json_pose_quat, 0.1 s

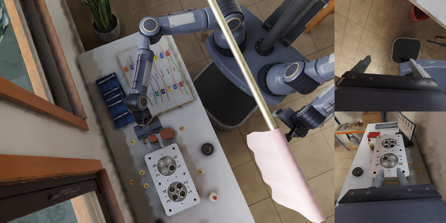R 669 -40 185, 30 75 -59, 93 -36 1, 36. L 232 290 214, 0 0 -100, 0 -100 0, 110. Base. Camera 690 42 1365, -14 -13 -98, -69 72 0
{"right": {"position": [0.669, -0.040, 0.185], "rotation": [0.253, -0.735, -0.505, -0.375], "gripper": 0.036}, "left": {"position": [0.232, 0.290, 0.214], "rotation": [0.001, 1.000, 0.000, -0.001], "gripper": 0.110}, "base": [0.000, 0.000, 0.000]}

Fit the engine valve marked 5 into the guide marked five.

{"right": {"position": [0.640, -0.091, 0.180], "rotation": [0.234, -0.717, -0.590, -0.287]}, "left": {"rotation": [0.000, 1.000, 0.000, -0.001]}}
